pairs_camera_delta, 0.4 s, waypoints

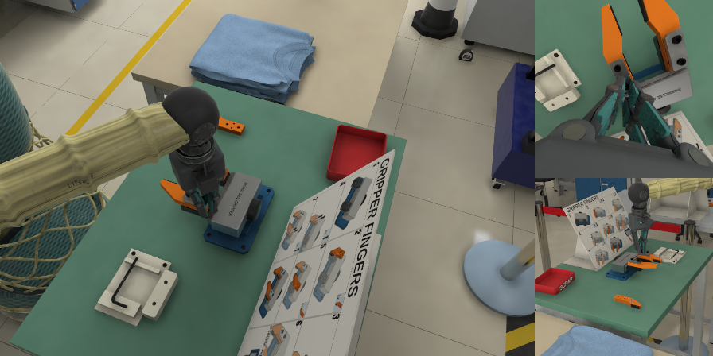R -121 44 814, -3 58 81, 88 -36 29, 8. Camera 787, 2 -59 -81

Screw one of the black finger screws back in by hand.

position x=-11 y=+0 z=+0 rotation rx=-1.6 ry=+28.2 rz=+39.4 grip=-8
